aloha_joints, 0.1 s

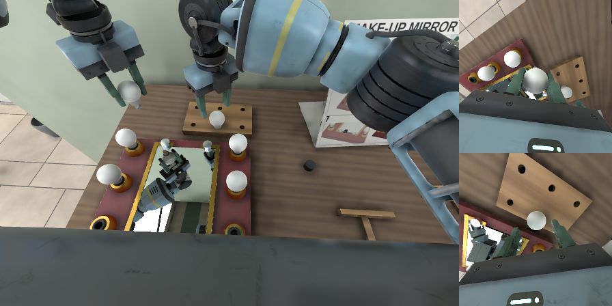R joints 122 0 -84 68 -92 96 29, 548 53 900, -1 0 -100, 63 -77 -1, 64. L joints 152 44 -113 103 111 -85 102, 507 233 971, 0 1 -100, 74 -67 -1, 42. Torso joints 344. Base. Camera 203 3 1229, 52 2 -85, 4 -100 0
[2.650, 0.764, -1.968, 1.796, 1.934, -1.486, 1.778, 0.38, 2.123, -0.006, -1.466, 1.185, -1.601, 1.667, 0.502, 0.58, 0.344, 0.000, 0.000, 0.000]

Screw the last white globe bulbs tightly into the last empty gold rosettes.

[2.650, 0.764, -1.968, 1.796, 1.934, -1.486, 1.777, 0.29, 2.081, 0.000, -1.492, 1.193, -1.629, 1.628, 0.503, 0.51, 0.343, 0.000, 0.000, 0.000]
